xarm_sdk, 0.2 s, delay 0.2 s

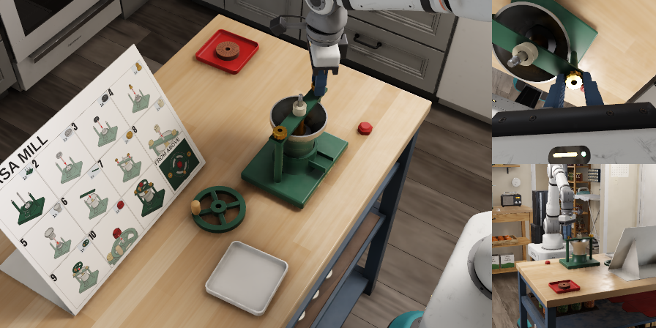R 533 -88 176, 0 0 -100, 57 -82 0, 26. Base. Camera 142 834 1116, 33 -55 -77, -86 -52 0
arm.set_servo_cartesian([532.8, -87.8, 175.8, 179.9, -0.2, 34.7])
arm.set_gripper_position(199)
base.move(0.0, 0.0, 0.0)

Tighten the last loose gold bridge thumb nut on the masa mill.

arm.set_servo_cartesian([532.9, -87.7, 175.7, 179.9, -0.2, 0.2])
arm.set_gripper_position(277)
base.move(0.1, 0.0, 0.0)
